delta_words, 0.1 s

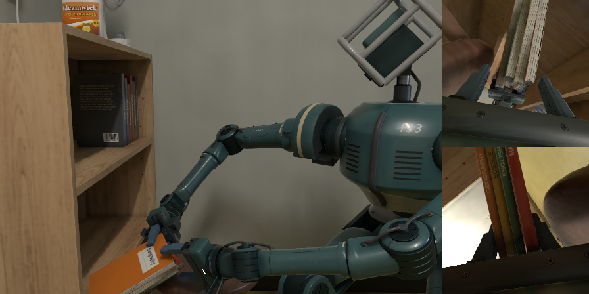R -169 425 960, -9 28 -96, 41 89 22, 47. L -110 417 871, -78 27 56, -44 -88 -19, 76. Camera 528, 0 16 99, 100 0 0

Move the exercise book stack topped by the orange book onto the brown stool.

R right 1 ccw 1 tipright 1 close 14 L left 17 down 5 away 12 tipaway 0
